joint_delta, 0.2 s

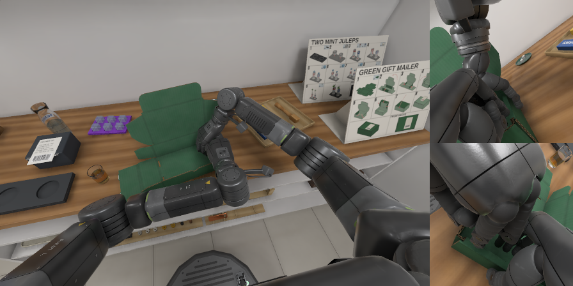R joints 57 23 -53 75 77 -88 -63, 496 -101 840, 4 -17 -98, -21 96 -18, 33, tips 15 22 124, 21 70 125, 4 70 125, -13 71 121, -27 73 110. L joints 48 -1 -83 99 -20 -97 81, 445 -118 880, 49 -1 -87, -87 -1 -49, 0, tips 21 -44 80, 17 -50 125, 6 -44 75, -10 -40 66, -22 -39 60. Torso joints 298. Base. Head -12 48. Camera 83 -17 1385, 63 -14 -77, -21 -98 1

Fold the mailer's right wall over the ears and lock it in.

R501499500497500500499499t500501500i500500500m500500500r500500500l500500500 L495503498486506508503500t500501501i499497500m500500500r500500500l500500500 B500500500
